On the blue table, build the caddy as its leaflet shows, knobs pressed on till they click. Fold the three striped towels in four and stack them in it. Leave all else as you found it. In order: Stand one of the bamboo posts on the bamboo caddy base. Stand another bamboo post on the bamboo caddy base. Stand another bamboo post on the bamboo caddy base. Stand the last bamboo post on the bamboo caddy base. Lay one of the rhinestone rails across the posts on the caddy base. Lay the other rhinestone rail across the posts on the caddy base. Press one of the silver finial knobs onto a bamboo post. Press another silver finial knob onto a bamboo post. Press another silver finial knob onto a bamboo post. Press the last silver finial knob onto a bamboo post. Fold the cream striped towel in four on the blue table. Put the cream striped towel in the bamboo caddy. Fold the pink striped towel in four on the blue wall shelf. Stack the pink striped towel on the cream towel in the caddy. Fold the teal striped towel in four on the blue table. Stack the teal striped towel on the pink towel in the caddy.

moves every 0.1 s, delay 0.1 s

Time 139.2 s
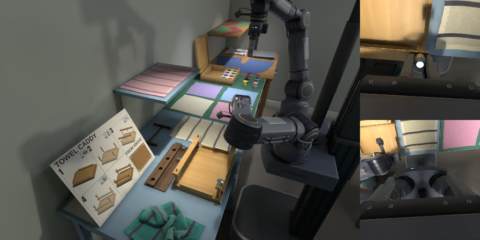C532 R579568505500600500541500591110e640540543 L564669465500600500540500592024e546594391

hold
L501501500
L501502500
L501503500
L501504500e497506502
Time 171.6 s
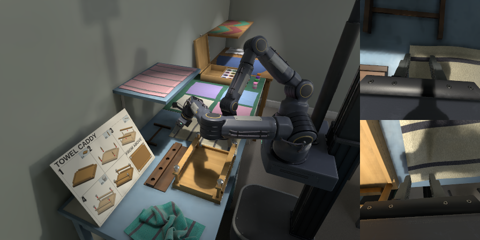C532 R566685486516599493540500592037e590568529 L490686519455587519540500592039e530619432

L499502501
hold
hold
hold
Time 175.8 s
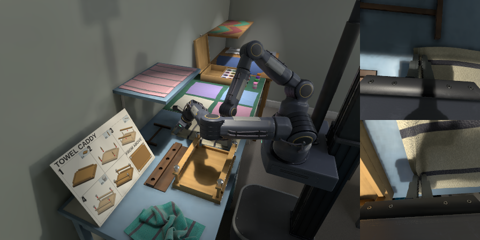C532 R566693488516599493540500592005e586573530 L490692522453586520540500592006e530622436

R503502504
R503502503
L502503502
Le500507502
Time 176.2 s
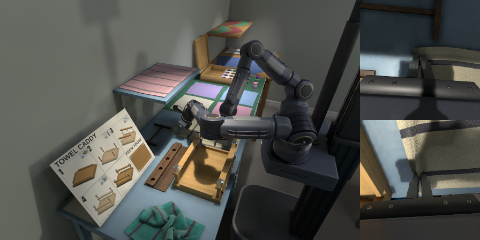C532 R567693489515599493540501592005e587573531 L490692523453586520540500592006e530622437

hold
L502502500500500499500
hold
hold
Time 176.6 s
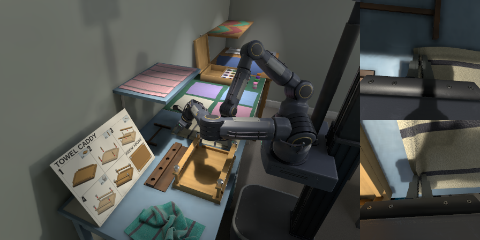C532 R567693489515599493540501592006e587573531 L490692523454586520540500592006e530623437

R503497502 L502498501
R503492503 L503493502
R503487504 L503487503500500500495
R504484505 L503484504
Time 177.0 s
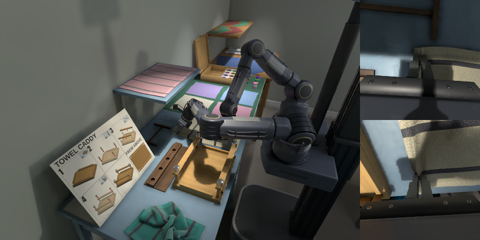C532 R567691490516599493540500592005e588572532 L490690524454586520540500592005e530622437

R504482507 L504482506
R505482508 L505481509
R506482510 L505481511
R506484512 L506483512e501497510
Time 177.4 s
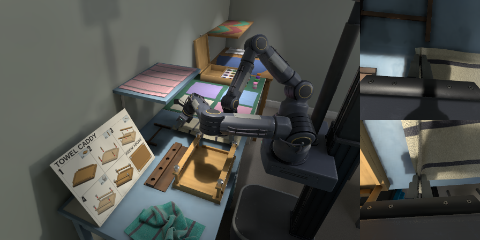C532 R569684493515599493540500592005e593567535 L492683527454586520540500592003e530618439

R507487513 L507486513499501500500e502497511
R507489514499500500500 L507489514e502497516
R508490515498500501500 L508490515498500501500
R508490516496500502500 L508490516496500502500
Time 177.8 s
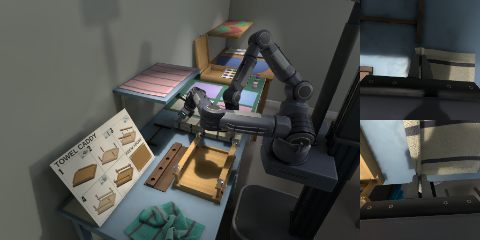C532 R571678499515598492540501592005e598563540 L494677532454587519540501592003e531616444

R509493517495500502500 L509494517495500503500
R508494517495500502500 L509494517495500503500
R508497516495500502500 L509496517495500503500
R508499516494500502500 L508498515494500503500
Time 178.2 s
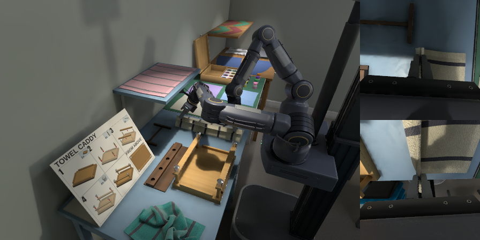C532 R574675506512598485540509591005e605559549 L498675540451586513540509591003e533613454

R508502516493500503500 L508501515492500504500
R509504516492500504500 L508504516491500504500e513506532
R508506515491500504500 L508506515491500504500
R507507514491500504500 L507507514490501505500
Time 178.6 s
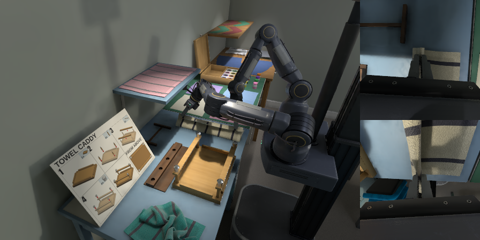C532 R578677513508596474539521590005e611560559 L501676547447585503539521590003e538613466

R507507513491500504500 L507507513490501505500
R507508512491500504500 L507508512491500504500
R506510512491500504500 L506510511491500504500
R505511511491500504500 L506511510491500505500
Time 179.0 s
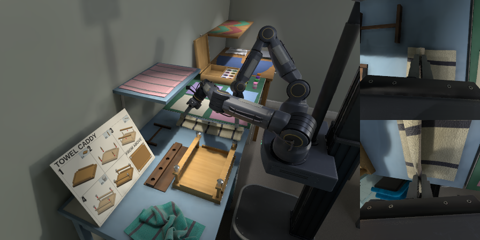C532 R580680519502592461538535586005e616565572 L503679553442581492538536586003e545616480

R506513510491500504500 L506512510491500505500
R505513509492500504500 L505512509493500504500
R504511507494500503500 L504511507494500503500
R503507504496500502500 L502507503496500502500
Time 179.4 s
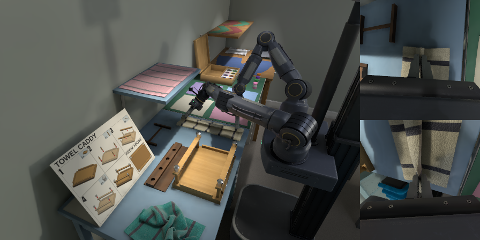C532 R582686524497587450535548580005e621574584 L505685557437576482535548581003e554622491

R502503501 L501502500498500501500
L501500499
hold
hold
hold
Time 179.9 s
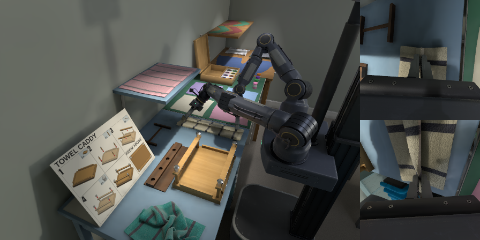C532 R582687525496585448535550579005e623577588 L506687558437575480535550579003e558624495

hold
R500500498 L500499498
R500500497 L499499498
hold
L500499498
hold
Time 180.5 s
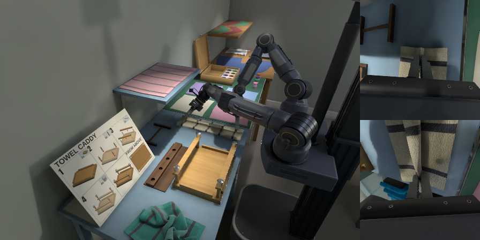C532 R582687524496585448535550579005e623577587 L505687558437575481535550579003e558624495

hold
hold
R500499499500500500505 L500499499500500500510
L501499499500500500507
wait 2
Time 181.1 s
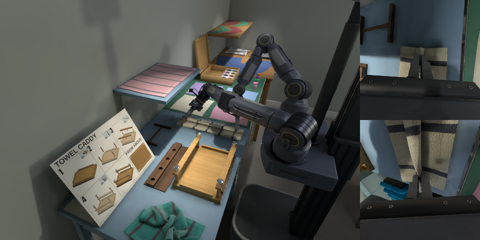C532 R582687524496585448535550579006e623577587 L505687558437575481535550579010e558624495

L500499498
hold
hold
hold
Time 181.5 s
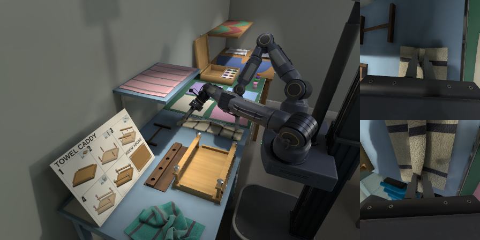C532 R582687524496585448535550579010e623577588 L505687558437575480535550579010e558624495

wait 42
R501500499500500500516 L501499499500500500516
hold
hold
R500499499
hold
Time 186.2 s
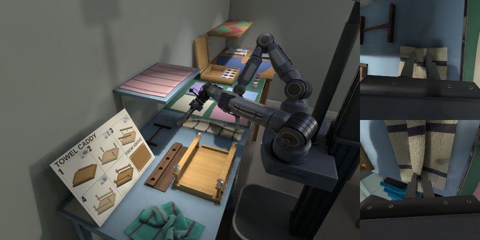C532 R582687524496585448535550579010e623577588 L505687558437575480535550579026e558624495

hold
R501498500500500500513 L501497500500500500513
R502496503 L502495502
R503494505500500500507 L503494505500500500506
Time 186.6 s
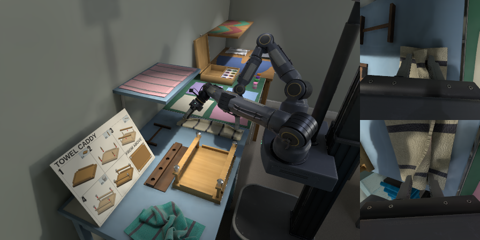C532 R582687525496585448535550579039e623577588 L505686558437575480535550579040e558624495

R504493505 L503494505
R503495504 L503494504
hold
hold
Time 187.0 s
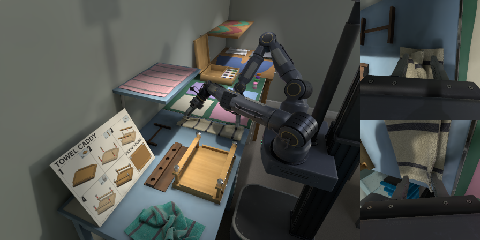C532 R584685527496585448535550579046e627576588 L506684561437575480535550579046e561624497

hold
R502498502
R504496506
R506494511
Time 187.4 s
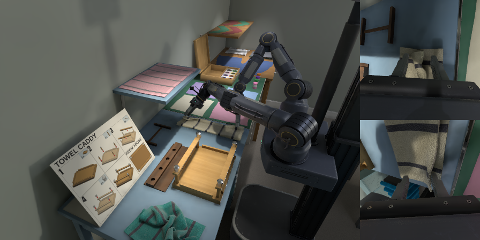C532 R584684528496585448535550579046e627576588 L506684561437575480535550579046e561624498

R508492514e518497505
R508491516e521496505
R509489518e522494502
R509487518502499501500e521490498
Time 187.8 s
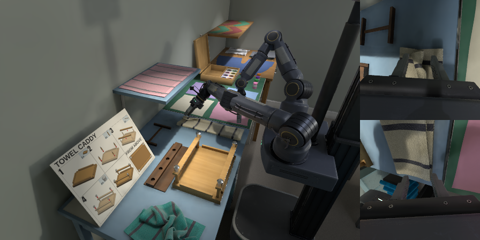C532 R587681535496585447535550579046e635574590 L506684561437575480535550579046e561624498

R510484520504497502500
R511479523507494503500
R512475526509492504500
R513471527511490506500
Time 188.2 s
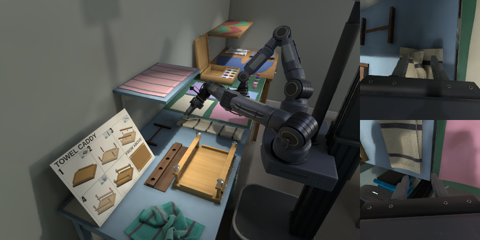C532 R591673545496589454528545585046e645567587 L506684561437575480535550579046e561624498

R513470526512489506500
R511472525512490507500
R509474522511491507500
R507481515508493505500
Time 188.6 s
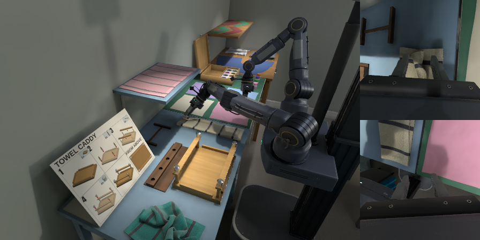C532 R596661556492595469511532594046e658555575 L506684561437575480535550579046e561624498

R505487509505495503500
R503493504503498502500
hold
R500499499500500500500
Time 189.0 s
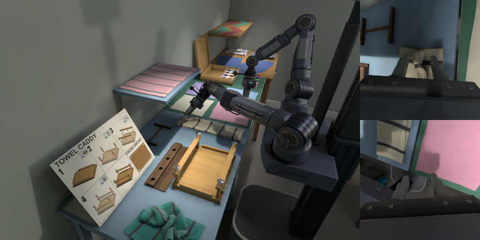C532 R598657560490596475504526597046e663549566 L506684561437575480535550579046e561624498

hold
hold
hold
L500500497502500499500
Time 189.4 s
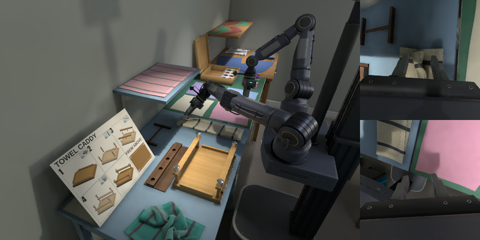C532 R597657560490596474504526596046e663549567 L506684561437575480535550579046e561624498

L499500496505500498504
L497501494508500495500e479496482
L496501493511500493507e474496476
L495502493514499493500e472498469
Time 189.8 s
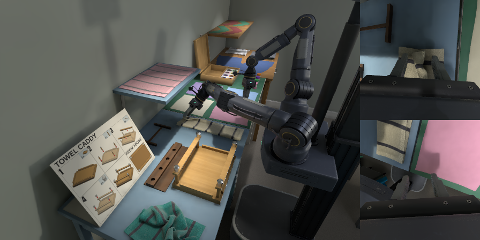C532 R598657560490596474504526596046e663550566 L506685559441579487537542583053e556622493

L496502493516499493500e472498466
L496503494516500493500
L497502496515500493500
L499505499515500494500
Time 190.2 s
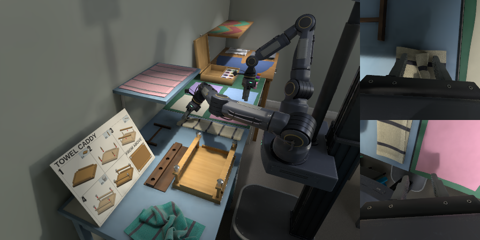C532 R597657560490596474504526596046e663550566 L504686557449586505540518590053e544621479

L500507501513500496500
L501507503509500497500
L502505505505500498500
L505503509
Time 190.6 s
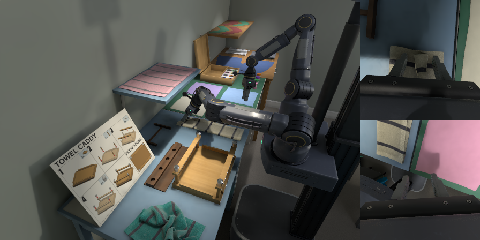C532 R597657560490596474504526596046e663550566 L504689558454587519540501592053e539623471

L507502513
L508500515
L508500516
L508500516
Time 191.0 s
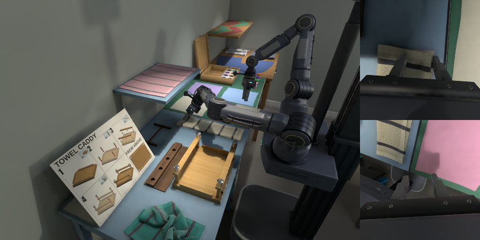C532 R597657560490596475504526597046e663550566 L506690564454587519540501592053e542624475

L508500515
L507500514e511506513
L507500513
L506499510
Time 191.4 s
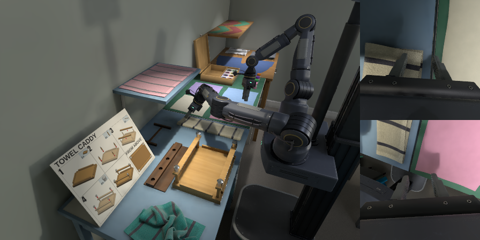C532 R598657560490596475504526597046e663550566 L509690571454587519540501592053e547625482

L504499506
L502499503
hold
hold
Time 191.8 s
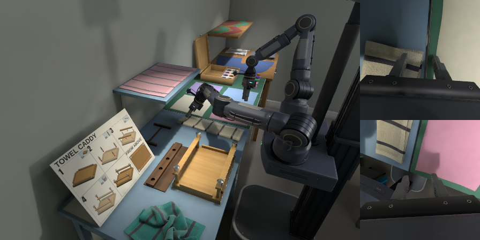C532 R597657560490596475504526597046e663550566 L510690574454587519540501592053e549626486

hold
Re497497507 L503495497
L505491495500500499500
L507487493500500498500
L510486491499500498500
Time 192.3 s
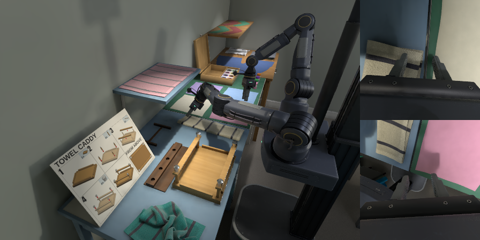C532 R597656560490596475503526597046e662549568 L511688573455587519540500592053e549624485

L511483490499500497500
R501499499 L511486490499500497500
L510489491499501497500
L510491491498503497500
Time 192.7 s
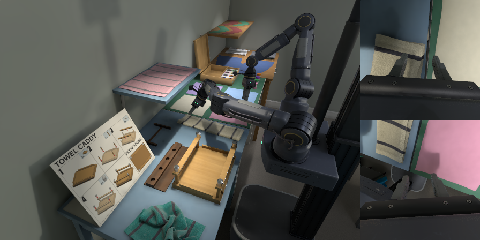C532 R598657560490596474504526596046e662549568 L516683570458589518540500592053e546620481

L509491491498504497500
L509492491498505497500
L510493490498508496500e493499490
L511492490498509496503e493500489
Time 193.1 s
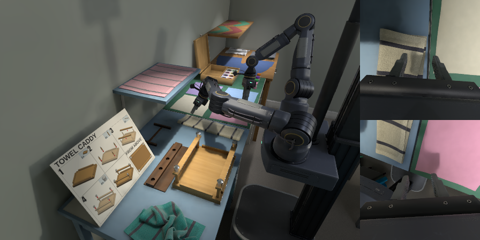C532 R598657560490596474504526596046e662549568 L519679566463591518545501589053e544617478

L511492490498511496500
L511492490498512496500
L511492490498513496500
L511493489497514496503
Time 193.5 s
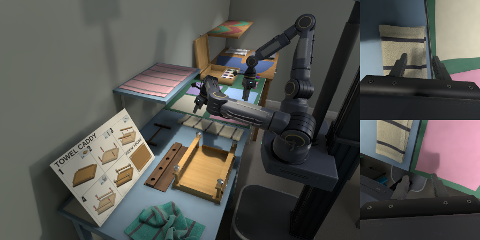C532 R598657560490596474504526596046e663549567 L524676562471594521559500581053e540616472

L512493490497515497500
L511493489496516497500
L511494489496516497500e496502493
L511494488496517496500
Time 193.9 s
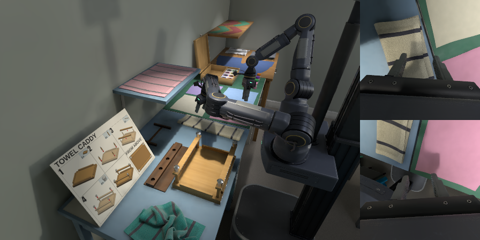C532 R598657560490596474504526596046e663549567 L529674558480596521575501566056e538614468

L511494489496518497500
L511494489496518498500
L511494489495518498500
L510494488495518498500
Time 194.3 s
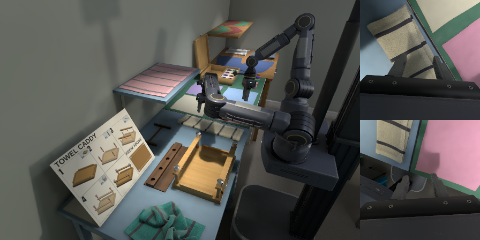C532 R598657560490596474504526597046e662549567 L534672554490598519590501544056e537614465

L510494489496518498500e499500498
L509495489496518499500e499502499
L509496489495518499500e500501500
L509495489495517499500e500499499
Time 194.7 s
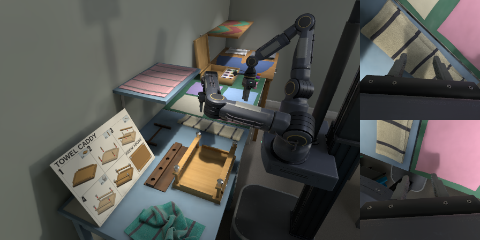C532 R598657560490596474504526596046e662549567 L537670550497599514598501518056e536613463

L508495490496516500500
L507495491496516500500
L507497491496515500500
L506496491497515500500
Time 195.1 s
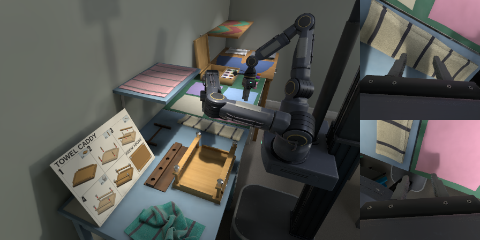C532 R598657560490596475504526597046e662549568 L541668546500600508600500494056e536612463

L505496492497513501500
L505497493497512501500
L505497494498511501500e500501500
L504497494498509501500
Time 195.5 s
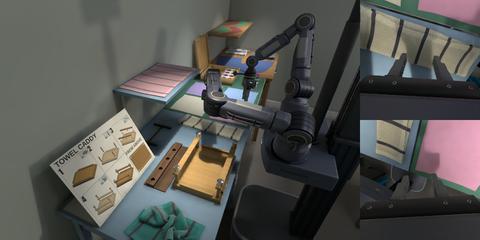C532 R598657560490596474504526597046e662549567 L543667543501600503596500473056e537610463

L503498495498507500500
L503498496499506500500
L502499497499504500500
L501499497500503501500
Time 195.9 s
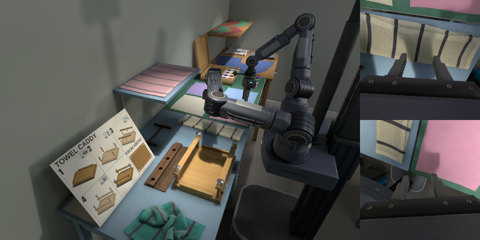C532 R598657560490596474504526596046e662549567 L544666541500600500593500462056e537610463

hold
L501499499500500500500
hold
hold
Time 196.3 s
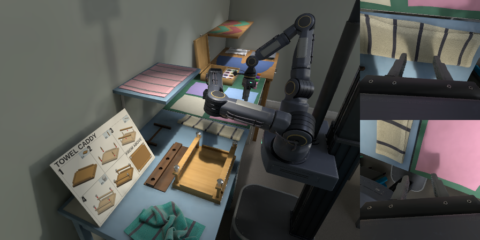C532 R598657560490596475504526597046e662549567 L545666541500600500592500460056e537610463

L500508499500501500500
L500517498500502500500
L500528498500503500500e498516499
L501535499500503500500e498523499
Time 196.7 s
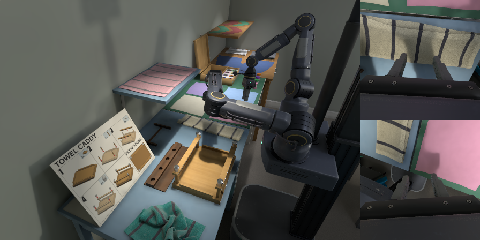C532 R598657560490596475504526597046e662549567 L545669541500600499591500459056e536612463

L501539499500503500500
L501535499501503500500
L500528499
L500518499
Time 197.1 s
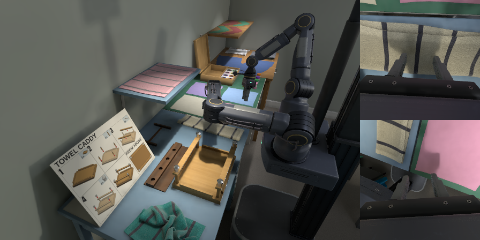C532 R598657560490596475504526597046e662549568 L545685541500600500589500455056e536620463

L500511499
L501508499
L501506499e500507500
L500505499e500508500
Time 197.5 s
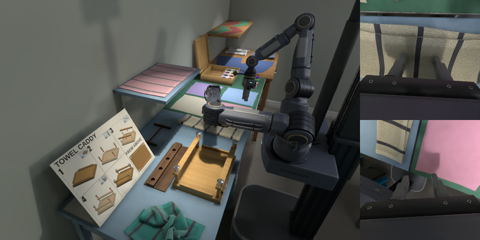C532 R598657560490596474504526597046e662549568 L545691541500600500589500454056e536623464

L500504499
L501504499
hold
hold
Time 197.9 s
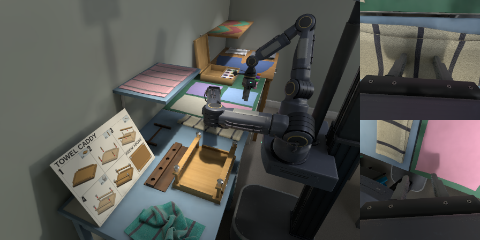C532 R598657560490596475504526597046e663549567 L545693541500600500589500454055e536625463

L501504499500500500497
hold
hold
hold
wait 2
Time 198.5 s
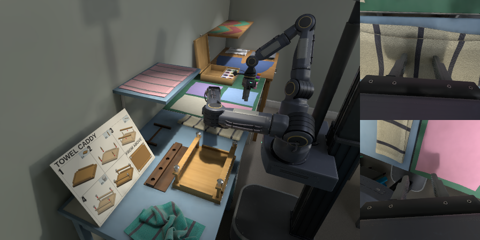C532 R598657560490596475504526597046e663549567 L545693541500600500589500454053e536625464

L501503498500500500495
hold
L500504499499500500497
hold
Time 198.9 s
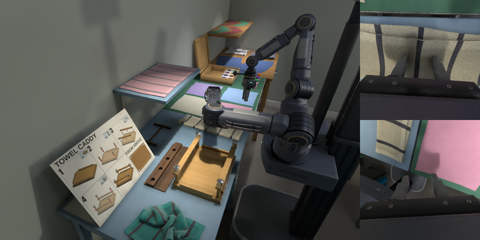C532 R598657560490596474504526597046e663549567 L545693541500600500589501454045e536625463

L501503498500500500497
hold
hold
hold
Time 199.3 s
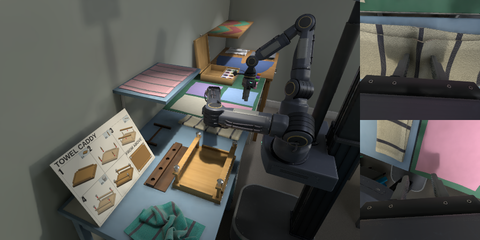C532 R598657560490596475504526597046e663549567 L545693541499600500589501454043e536625464

L501504498500500500495
hold
hold
hold
L500504499499500500495
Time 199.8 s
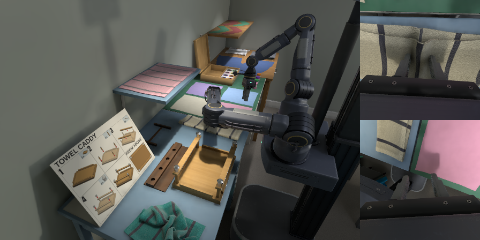C532 R598657560490596475504526597046e663549567 L545693541499600501589501454038e536625463

hold
hold
hold
L501503498500500500495
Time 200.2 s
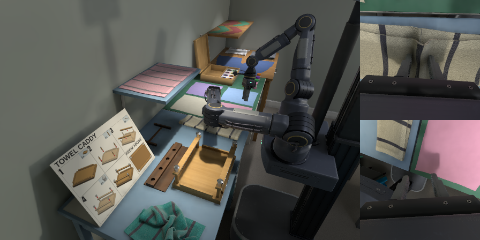C532 R598657560490596475504526597046e663549567 L545693541499600500589500454033e536625464

hold
hold
hold
L501504498500500500495
